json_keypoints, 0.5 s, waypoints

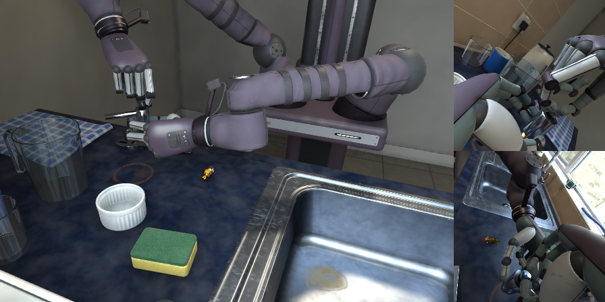R 633 -331 161, -1 1 -100, 50 87 0, 4, tips 17 27 122, 16 56 123, 7 36 68, -9 35 59, -23 35 53. L 635 -327 123, -49 -84 -23, -87 50 1, 24, tips 15 -21 139, 25 -60 140, 6 -61 140, -9 -37 58, -23 -35 52. Camera 1180 80 433, -81 -31 -50, -37 93 1
{"right": {"points": [634.9, -332.2, 280.8, 627.3, -341.6, 160.8, 639.3, -320.7, 160.8], "thumb": [16.5, 26.8, 121.8], "index": [16.4, 55.7, 123.1], "middle": [6.8, 35.9, 68.1], "ring": [-9.0, 34.9, 59.4], "little": [-23.2, 34.6, 53.4]}, "left": {"points": [693.3, -225.5, 149.8, 615.8, -315.8, 122.9, 654.0, -337.8, 122.6], "thumb": [15.4, -21.5, 139.4], "index": [24.7, -60.1, 140.0], "middle": [5.7, -60.9, 140.0], "ring": [-8.9, -36.6, 57.9], "little": [-23.4, -35.4, 51.8]}}

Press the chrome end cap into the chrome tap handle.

{"right": {"points": [634.2, -332.0, 273.2, 627.6, -339.6, 153.3, 637.6, -322.3, 153.3], "thumb": [16.6, 29.6, 120.5], "index": [17.2, 52.5, 120.5], "middle": [6.8, 35.9, 68.0], "ring": [-9.0, 34.9, 59.3], "little": [-23.3, 34.6, 53.4]}, "left": {"points": [693.3, -225.5, 150.1, 622.3, -319.5, 123.2, 647.5, -334.0, 123.0], "thumb": [19.2, -51.0, 130.3], "index": [21.6, -43.5, 132.8], "middle": [5.7, -47.4, 133.6], "ring": [-8.9, -36.7, 57.9], "little": [-23.2, -34.9, 52.2]}}
